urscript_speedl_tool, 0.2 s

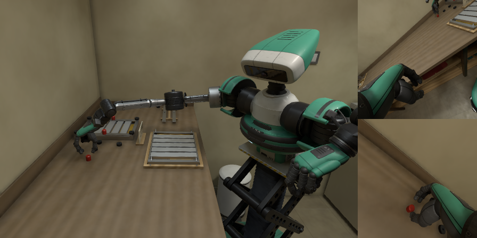R -391 522 883, 0 100 -1, -100 0 -3, 33, tips 15 23 124, 24 71 125, 6 72 126, -10 40 66, -21 39 60. L 322 378 471, 1 100 1, 100 -1 5, 16, tips 15 -31 125, 23 -61 126, 7 -62 126, -10 -40 66, -21 -39 59. Base. Camera 573, 1 38 93, 100 -3 0

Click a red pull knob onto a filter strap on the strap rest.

speedl(in_tool([0.006, -0.006, 0.084, 0.00, 0.00, 0.00]), a=5) # right
rq_move(166) # right
set_thumb([0.000, 0.000, 0.000]) # right
set_index([0.000, 0.000, 0.000]) # right
set_middle([0.000, 0.000, 0.000]) # right
set_ring([0.000, 0.000, 0.000]) # right
set_little([0.000, 0.000, 0.000]) # right
speedl(in_tool([0.000, 0.000, 0.000, 0.00, 0.00, 0.00]), a=5) # left
rq_move(213) # left
set_thumb([0.000, 0.000, 0.000]) # left
set_index([0.000, 0.000, 0.000]) # left
set_middle([0.000, 0.000, 0.000]) # left
set_ring([0.000, 0.000, 0.000]) # left
set_little([0.000, 0.000, 0.000]) # left
set_base([0.000, 0.000, 0.00])
